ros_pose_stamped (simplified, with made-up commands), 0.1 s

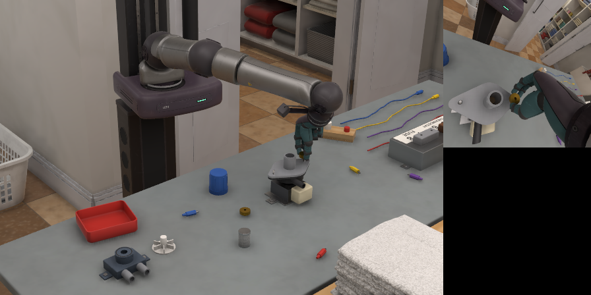R 591 182 109, 0 1 -100, -95 30 0, 19, tips 14 29 124, 24 63 126, 6 63 125, -10 42 56, -22 41 51. Base. Camera 2046 -819 1014, -79 41 -45, 46 89 0
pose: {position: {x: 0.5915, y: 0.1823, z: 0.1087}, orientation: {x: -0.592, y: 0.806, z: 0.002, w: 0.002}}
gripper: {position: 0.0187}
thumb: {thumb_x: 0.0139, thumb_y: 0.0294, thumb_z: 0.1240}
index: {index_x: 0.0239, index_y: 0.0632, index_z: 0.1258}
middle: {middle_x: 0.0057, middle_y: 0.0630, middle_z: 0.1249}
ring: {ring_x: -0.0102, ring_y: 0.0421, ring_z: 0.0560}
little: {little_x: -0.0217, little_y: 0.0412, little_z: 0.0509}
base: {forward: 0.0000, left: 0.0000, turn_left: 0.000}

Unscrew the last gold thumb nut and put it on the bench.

pose: {position: {x: 0.5919, y: 0.1820, z: 0.1098}, orientation: {x: -0.591, y: 0.806, z: 0.000, w: 0.001}}
gripper: {position: 0.0039}
thumb: {thumb_x: 0.0175, thumb_y: 0.0560, thumb_z: 0.1142}
index: {index_x: 0.0217, index_y: 0.0484, index_z: 0.1207}
middle: {middle_x: 0.0055, middle_y: 0.0507, middle_z: 0.1198}
ring: {ring_x: -0.0099, ring_y: 0.0415, ring_z: 0.0562}
little: {little_x: -0.0210, little_y: 0.0404, little_z: 0.0513}
base: {forward: -0.0001, left: 0.0001, turn_left: 0.000}
